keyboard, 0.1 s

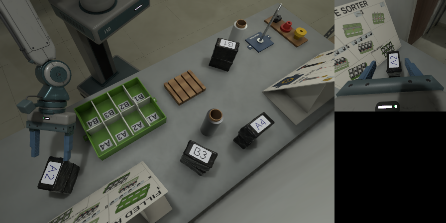R -311 559 143, -9 57 -82, -99 1 12, 80. Camera 741, 2 89 45, 100 -3 0

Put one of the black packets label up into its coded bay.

> s1
